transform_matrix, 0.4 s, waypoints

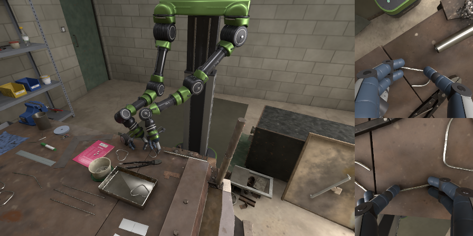R 579 -228 859, 5 1 -100, 19 -98 0, 51, tips 0 -35 146, 12 34 146, -12 33 146. L 565 -119 863, -4 2 -100, 58 81 -1, 35, tips 0 26 145, 12 -25 146, -12 -26 146. Camera 1288 271 1628, -79 -27 -55, -32 95 0
right matrix: 0.980 0.192 0.053 0.579 0.191 -0.981 0.013 -0.228 0.054 -0.003 -0.999 0.859; gripper: 0.051; thumb: 0.000 -0.035 0.146; index: 0.012 0.034 0.146; middle: -0.012 0.033 0.146
left matrix: -0.812 0.582 -0.039 0.565 0.582 0.813 0.021 -0.119 0.044 -0.006 -0.999 0.863; gripper: 0.035; thumb: 0.000 0.026 0.145; index: 0.012 -0.025 0.146; middle: -0.012 -0.026 0.146

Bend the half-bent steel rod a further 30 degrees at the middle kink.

right matrix: 0.965 0.255 0.059 0.578 0.255 -0.967 0.012 -0.228 0.060 0.003 -0.998 0.853; thumb: 0.000 -0.035 0.145; index: 0.012 0.033 0.146; middle: -0.012 0.034 0.146
left matrix: -0.770 0.636 -0.051 0.564 0.635 0.772 0.030 -0.120 0.058 -0.009 -0.998 0.853; thumb: 0.000 0.027 0.145; index: 0.012 -0.026 0.146; middle: -0.012 -0.026 0.147
